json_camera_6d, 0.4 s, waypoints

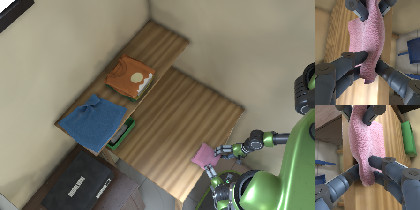R 319 260 1707, -89 21 41, -44 -63 -64, 6, tips 0 -14 147, 12 9 148, -12 11 147. L 269 328 1678, -28 -58 77, 44 63 64, 6, tips 0 15 147, 12 -7 148, -12 -8 148. Base. Camera 2493, -4 -44 -90
{"right": {"position": [0.319, 0.260, 1.707], "rotation": [-0.125, 0.747, -0.653, -0.443, -0.631, -0.636], "gripper": 0.006, "thumb": [0.000, -0.014, 0.147], "index": [0.012, 0.009, 0.148], "middle": [-0.012, 0.011, 0.147]}, "left": {"position": [0.269, 0.328, 1.678], "rotation": [0.854, -0.514, -0.081, 0.441, 0.632, 0.637], "gripper": 0.006, "thumb": [0.000, 0.015, 0.147], "index": [0.012, -0.007, 0.148], "middle": [-0.012, -0.008, 0.148]}, "base": [0.000, 0.000, 0.000]}

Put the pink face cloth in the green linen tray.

{"right": {"position": [0.314, 0.250, 1.694], "rotation": [-0.125, 0.747, -0.653, -0.444, -0.631, -0.636], "gripper": 0.000, "thumb": [0.000, 0.003, 0.139], "index": [0.012, -0.004, 0.142], "middle": [-0.012, 0.000, 0.142]}, "left": {"position": [0.263, 0.318, 1.664], "rotation": [0.854, -0.514, -0.081, 0.441, 0.633, 0.636], "gripper": 0.000, "thumb": [0.000, -0.002, 0.139], "index": [0.012, 0.006, 0.142], "middle": [-0.012, 0.005, 0.142]}, "base": [0.000, 0.000, 0.000]}
